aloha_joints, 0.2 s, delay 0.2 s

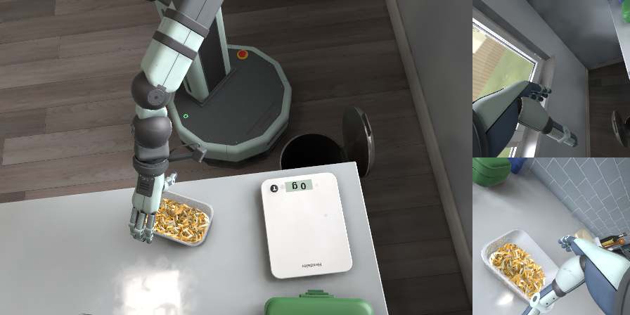R joints 129 2 -68 108 -29 -3 42, 394 -579 1010, 3 1 -100, 34 -94 0, 81, tips 12 -31 89, 18 110 90, 3 111 91, -11 111 88. L joints 155 -2 46 73 53 -40 -13, 547 28 1241, 0 0 -100, -100 0 0, 81, tips 13 10 103, 18 -89 104, 3 -89 105, -11 -90 102. Torso joints 726. Camera 720 -631 1893, -29 24 -93, 77 63 -8
[2.709, -0.041, 0.796, 1.272, 0.927, -0.690, -0.225, 1.00, 0.013, 0.010, 0.103, 0.018, -0.089, 0.104, 0.003, -0.089, 0.105, -0.011, -0.090, 0.102, 2.259, 0.033, -1.182, 1.878, -0.513, -0.048, 0.732, 1.00, 0.012, -0.031, 0.089, 0.018, 0.110, 0.090, 0.003, 0.111, 0.091, -0.011, 0.111, 0.088, 0.726]

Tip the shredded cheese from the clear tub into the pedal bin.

[2.710, -0.040, 0.797, 1.274, 0.928, -0.689, -0.224, 1.00, 0.013, 0.010, 0.103, 0.018, -0.089, 0.104, 0.003, -0.089, 0.105, -0.011, -0.090, 0.102, 2.176, 0.044, -1.102, 1.878, -0.462, 0.033, 0.791, 1.00, 0.012, -0.026, 0.093, 0.018, 0.104, 0.094, 0.003, 0.106, 0.095, -0.011, 0.106, 0.092, 0.726]
